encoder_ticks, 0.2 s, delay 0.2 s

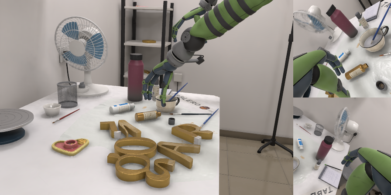R joints -24 23 -23 92 -21 32 13, 708 -242 282, 0 0 -100, 100 0 0, 118, tips 15 -28 141, 23 110 144, 6 110 144. L joints -3 43 4 90 -44 13 -7, 774 163 100, 18 20 -96, -78 63 -2, 73, tips 15 3 144, 23 -84 144, 6 -84 144. Torso joints 378. Camera 582 1107 387, 22 -93 -28, -97 -24 4
1771,2314,1785,3091,1813,2408,2201,118,15,-28,141,23,110,144,6,110,144,2016,2533,2093,3072,1551,2195,1974,73,15,3,144,23,-84,144,6,-84,144,378

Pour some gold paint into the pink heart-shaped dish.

1771,2313,1785,3091,1813,2408,2201,118,15,-28,141,23,110,144,6,110,144,2017,2648,2129,2977,1513,2188,1894,72,15,3,145,23,-85,144,6,-85,144,378
